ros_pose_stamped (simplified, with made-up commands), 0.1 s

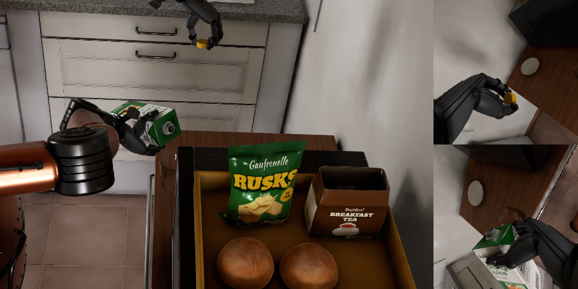R 471 235 1051, 61 78 -10, 29 -34 -90, 59, tips 16 4 105, 17 76 105, 2 75 105, -10 76 102. L 566 389 1181, 1 -1 -100, -95 30 -1, 21, tips 13 -23 104, 17 -57 105, 4 -56 105, -11 -52 102. Camera 463 -847 2019, 10 73 -68, 99 -5 9
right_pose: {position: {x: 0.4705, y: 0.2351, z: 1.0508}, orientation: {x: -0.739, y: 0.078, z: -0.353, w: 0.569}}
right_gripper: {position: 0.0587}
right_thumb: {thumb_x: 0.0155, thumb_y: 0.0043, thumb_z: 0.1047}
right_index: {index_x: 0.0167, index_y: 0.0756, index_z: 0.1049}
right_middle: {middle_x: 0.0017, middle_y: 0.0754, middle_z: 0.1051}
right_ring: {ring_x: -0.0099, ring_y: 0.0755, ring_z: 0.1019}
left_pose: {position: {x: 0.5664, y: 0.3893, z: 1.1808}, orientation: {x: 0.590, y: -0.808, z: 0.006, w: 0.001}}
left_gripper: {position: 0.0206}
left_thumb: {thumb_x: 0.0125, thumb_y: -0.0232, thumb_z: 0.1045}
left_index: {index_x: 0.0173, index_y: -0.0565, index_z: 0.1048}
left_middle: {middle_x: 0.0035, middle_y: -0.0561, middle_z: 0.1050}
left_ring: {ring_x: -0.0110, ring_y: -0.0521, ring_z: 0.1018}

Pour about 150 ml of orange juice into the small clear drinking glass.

right_pose: {position: {x: 0.4696, y: 0.2360, z: 1.0505}, orientation: {x: -0.736, y: 0.091, z: -0.341, w: 0.578}}
right_gripper: {position: 0.0435}
right_thumb: {thumb_x: 0.0165, thumb_y: 0.0513, thumb_z: 0.0897}
right_index: {index_x: 0.0167, index_y: 0.0456, index_z: 0.0999}
right_middle: {middle_x: 0.0037, middle_y: 0.0564, middle_z: 0.1021}
right_ring: {ring_x: -0.0097, ring_y: 0.0685, ring_z: 0.1018}
left_pose: {position: {x: 0.5659, y: 0.3894, z: 1.1810}, orientation: {x: 0.590, y: -0.808, z: 0.006, w: 0.001}}
left_gripper: {position: 0.0058}
left_thumb: {thumb_x: 0.0135, thumb_y: -0.0363, thumb_z: 0.1011}
left_index: {index_x: 0.0176, index_y: -0.0482, index_z: 0.1032}
left_middle: {middle_x: 0.0038, middle_y: -0.0514, middle_z: 0.1033}
left_ring: {ring_x: -0.0110, ring_y: -0.0520, ring_z: 0.1019}
